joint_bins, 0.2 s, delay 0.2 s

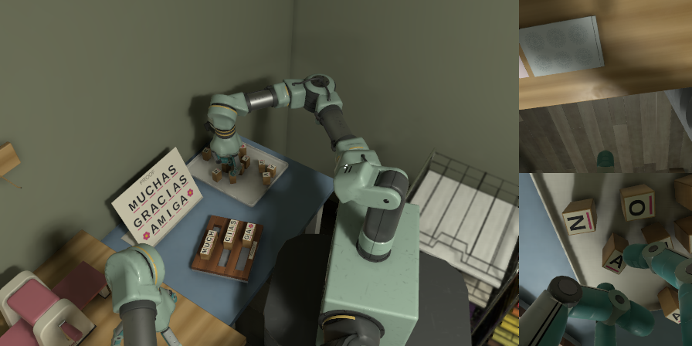R joints 100 67 -98 102 -122 110 -26, 457 -407 70, 0 0 -100, -91 -42 0, 35, tips 0 27 106, 21 12 147, -21 12 147. L joints 126 46 -100 111 -102 120 -67, 411 226 248, 0 0 -100, 0 -100 0, 142, tips 0 82 147, 71 -41 147, -71 -41 147. Torso joints 254. Base. Camera 119 580 1161, 16 -66 -73, -97 -23 0

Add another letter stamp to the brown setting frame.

123 127 128 127 128 122 131 62 128 128 128 128 128 128 128 128 128 128 128 128 128 128 128 128 255 128 128 128 128 128 128 128 128 128 128 128 128 128
